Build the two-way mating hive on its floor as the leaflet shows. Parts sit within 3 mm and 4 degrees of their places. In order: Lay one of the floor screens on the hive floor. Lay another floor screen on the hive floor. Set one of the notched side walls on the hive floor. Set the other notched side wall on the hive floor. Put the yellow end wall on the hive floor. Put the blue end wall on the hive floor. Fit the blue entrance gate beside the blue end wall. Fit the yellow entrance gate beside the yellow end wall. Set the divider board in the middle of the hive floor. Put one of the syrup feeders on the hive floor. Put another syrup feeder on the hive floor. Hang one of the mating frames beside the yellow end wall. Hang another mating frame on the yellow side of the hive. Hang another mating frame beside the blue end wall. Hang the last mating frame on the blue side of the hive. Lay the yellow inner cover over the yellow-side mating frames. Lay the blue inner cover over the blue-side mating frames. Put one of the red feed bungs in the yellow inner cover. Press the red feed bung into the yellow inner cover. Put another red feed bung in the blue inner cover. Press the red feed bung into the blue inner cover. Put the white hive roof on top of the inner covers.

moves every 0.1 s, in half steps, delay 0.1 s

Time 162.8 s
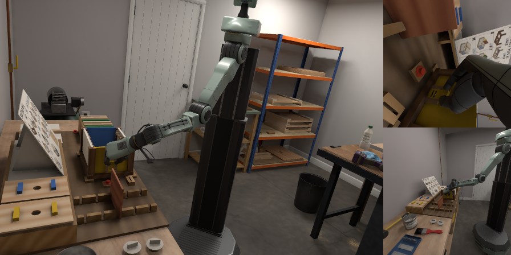C517 R430645542469574559412501452007t519537648i522572650m508554576r487551567e524585594

Rt500499500i500501500
Rt500499500i500501500
R500500500t500497500i499502500
Ri499502500
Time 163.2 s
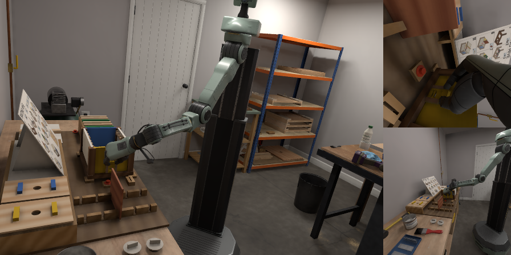C517 R430645542469574559412501452009t519536648i521574650m508554576r487551567e524585594

hold
hold
hold
hold
R506486490
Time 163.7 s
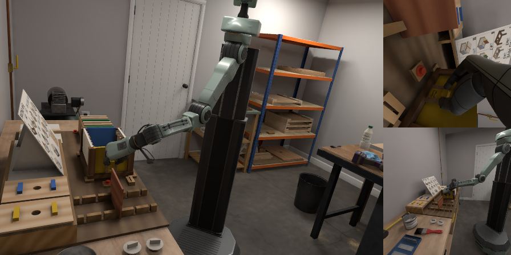C517 R430645542469574559412501452013t519533648i521576650m508554576r487551567e524585594

R509474481498500499500t501502500m500498514r500497512
R508466483493500496500
R504460491486502494500t501507499i501494499m500500509r500499508
R502448493478504489500t500502500i500499500m500501503r500500503
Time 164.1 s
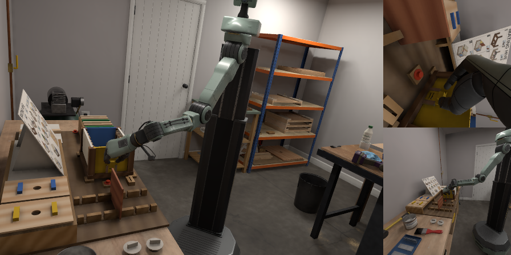C517 R432641539470576557412501452010t519535648i521576650m508552587r487548577e524585593

R503436489473504485500t500504499i500497499r500500501
R508430477469504484500t501509498i501492498m500500497r500500498
R511428464469506484500t500498501i500502501m500500501r500500501
R515432450469506484500t500503500i500498500m500500499r500500499
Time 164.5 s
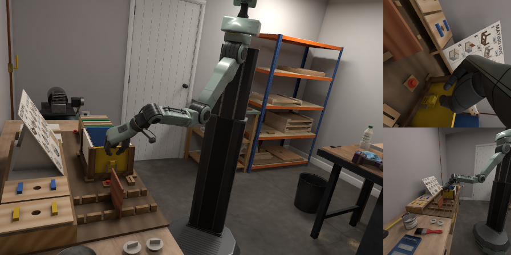C517 R433628535479589541411500455002t520541647i521571649m508553588r487548579e523586596

R518438437469504486500t499495502i499506502m500500502r500500502
R519448426469504486500t500497501r500500501
R524460419467504484500
R524478415467506484500i500501500
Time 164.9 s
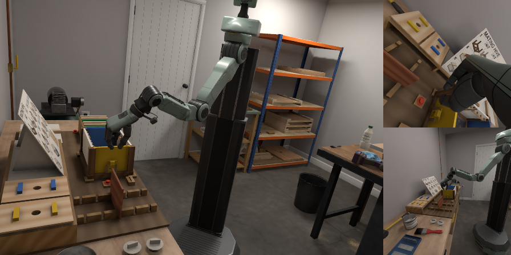C517 R438615521491598519409500458005t519539649i521574650m508552589r487548580e520582592

R524496415467506486500
R524518419467504486500
R522534428466504489500
R518546445466506489500
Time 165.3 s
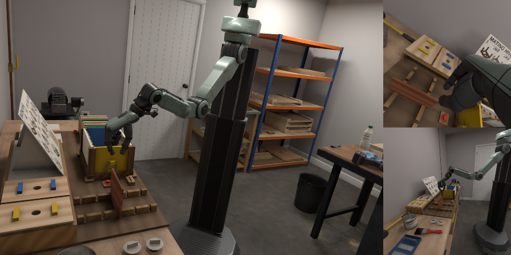C517 R444614501503600495408501461007t520537649i521575650m508553589r487548580e518577587

R513554463466504489500
R507548481466504489500
R502536493470504489500
R499528502479504493500
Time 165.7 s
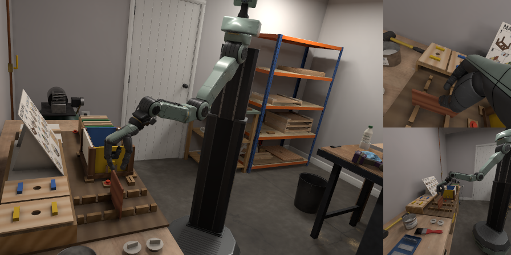C517 R448623490512595470407500464007t520537649i521575650m508553589r487548580e520581590

R499522504489502497500
R501516502
R500506500498500501500
hold
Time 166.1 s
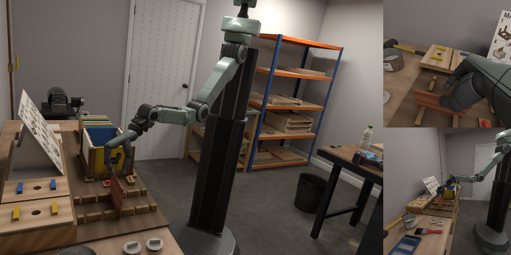C517 R448628490515591461406500465007t520537649i521575650m508553589r487548580e520583594

hold
R501510502
R501520502
R500526500
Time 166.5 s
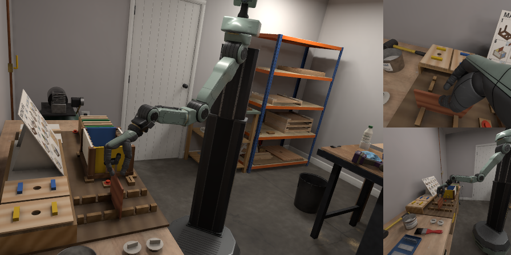C517 R448629490515591460406500465007t520537649i521575650m508553589r487548580e520584594

R500528500
R500526500
R501520502
R501512502
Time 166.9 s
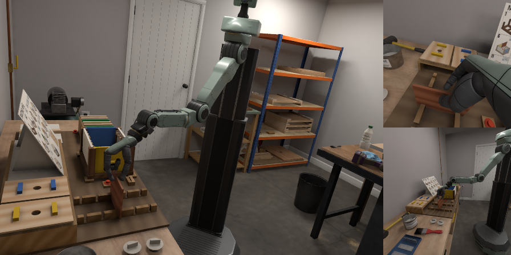C517 R448635490515591461406500465007t520537649i521575650m508553589r487548580e521584594

hold
R502500499
Rt500503500i500498500
Rt500506500i501495500
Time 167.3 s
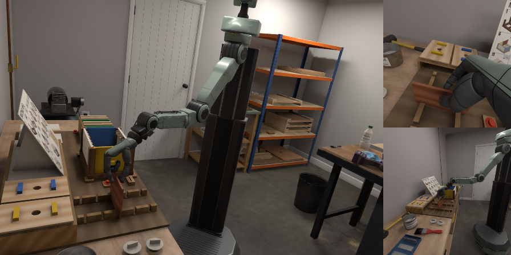C517 R448636490514591460406500465007t520537649i521575650m508553589r487548580e521584594

Rt500506500
Rt500506500i501495500
Rt500505500i500495500
Rt500505500i500495500
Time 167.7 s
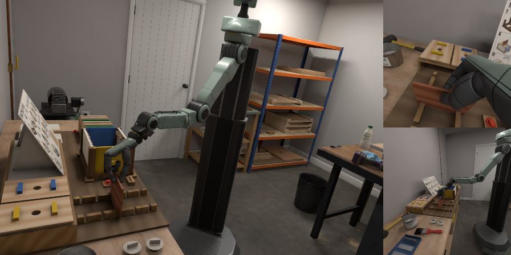C517 R448636490514591460406500465000t520544649i522570650m508553589r487548580e521584594

Rt500502500i500497500
Rt500505498i501495498m500500499r500500499
Rt501509496i502491496m500500496r500500497
Rt501512495i502489495r500500496
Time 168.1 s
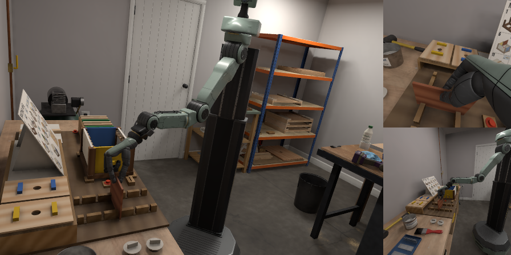C517 R448636490514591460406500465000t520546649i522567651m508553589r487548580e521584594

Rm500500496r500500496
Ri501490497m500500496r500500497
Rt501511497m500500496r500500497
Rm500500496r500500497
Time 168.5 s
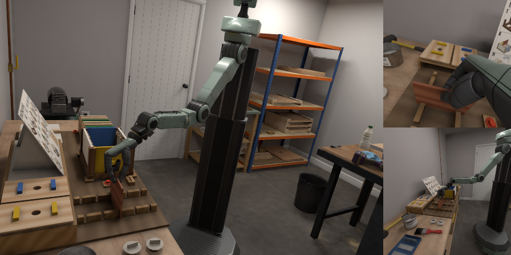C517 R448636490514591461406500465000t520547648i522567650m508553584r487548575e521584594

Ri502489496m500500496r500501497
R500496500m500500496r500501497
R500482500
R500464500500502500500m500501497r500501497
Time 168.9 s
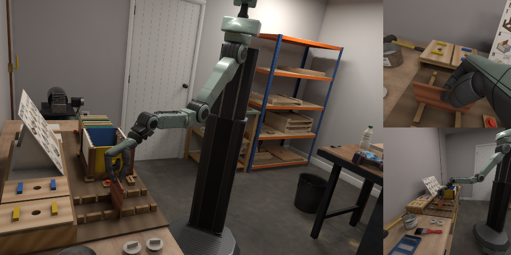C517 R448636490514591460406500465000t519547649i522566650m508553579r487549571e521584594

R501452502500506500500
R502446506500510500500
R498432517500520500500r499502499
R495420528499530498500
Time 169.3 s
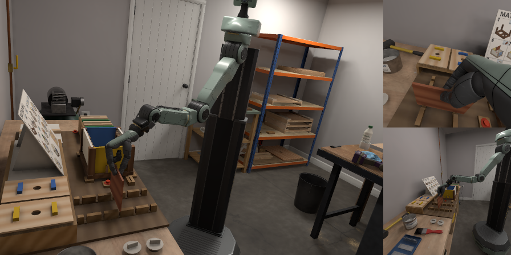C517 R448626491512591460405500470000t519547649i522566650m508554576r487550568e522584594

R491416542499534498500
R485416552500536500500
R479420560502536499500
R476426565502536499500
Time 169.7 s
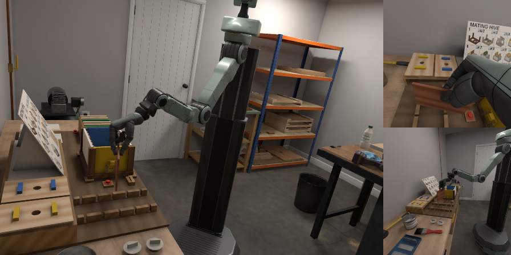C517 R445608499502590457400500494000t519547649i522566650m508554576r486552567e524586595

R475430569502536499500
R474436571502536499500
R472440572502536499500
R470444574502536499500
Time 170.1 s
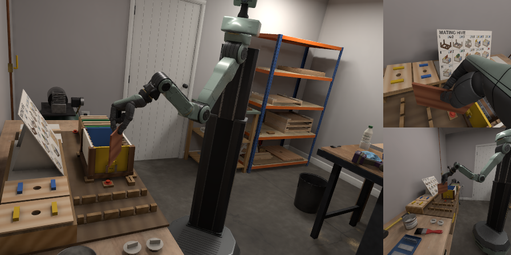C517 R439593514491590458402500522000t519547649i522566650m508554576r486552567e522585595

R467450577502536499500
R466458580502538499500
R466464582502538499500
R465468584502536499500
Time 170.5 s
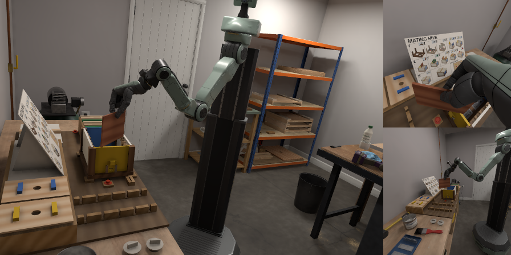C517 R432582531480590462412500548000t519547649i522566650m508554576r486552567e518583595

R463478587502536499500
R464486589502538499500
R463498591502538499500
R463510591500536500500
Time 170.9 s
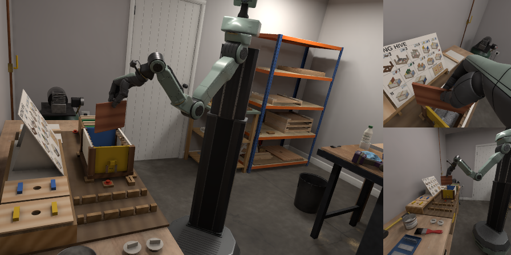C517 R424577550470590469428500570000t519547649i522566650m508554576r486552567e513581597

R466526588500536500500
R469540583502536499500
R476554565502532499500
R483562544502530499500
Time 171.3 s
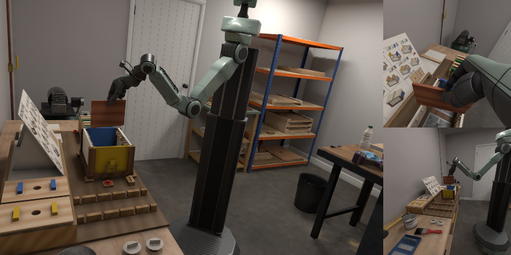C517 R416582570463591478450501587000t519547649i522566650m508554576r486552567e510582602

R491556521502522501500
R498542507501512502500
R502522501500504500500
hold
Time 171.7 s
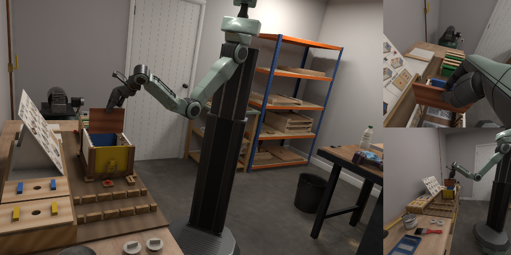C517 R413594577460590485465500594000t519547649i522566650m508554576r486552567e511584605

hold
hold
R501502498499504498500
R503506495499506498500
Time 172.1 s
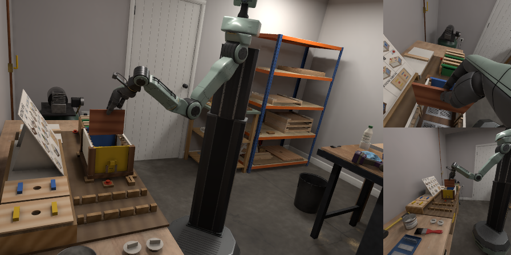C517 R413595577460591485465500594000t519547649i522566650m508554576r486552567e511584605

R503512497499504498500
R502516499
R500518500
R500518500
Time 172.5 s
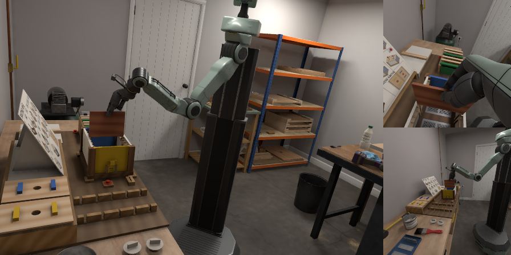C517 R414597576461591486468501595000t519547649i522566650m508554576r486552567e511584605

hold
R500502500
hold
Rt502511496
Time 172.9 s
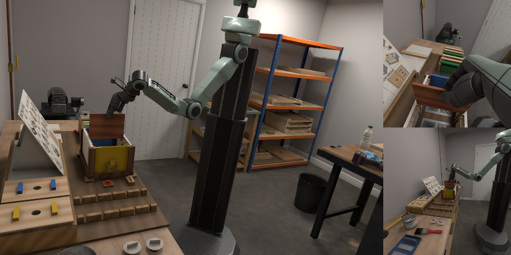C517 R414600576461591486468501595000t519547649i522566650m508554576r486552567e511585605

R501502502
R502518501499502502500
R502538501
R502558499
R500572500
